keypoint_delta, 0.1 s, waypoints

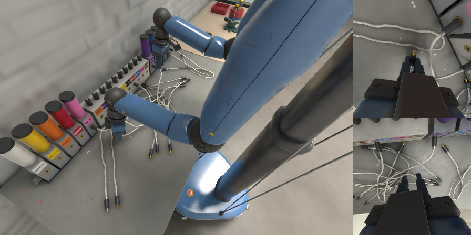R -59 513 728, -7 100 3, 35 -1 94, 24. L -218 622 363, -19 98 -5, -30 -1 95, 14. Base. Camera 1507, 4 80 60, 100 -5 0

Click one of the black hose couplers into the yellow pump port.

R500500501 L481479462497497486486497512 B499500500
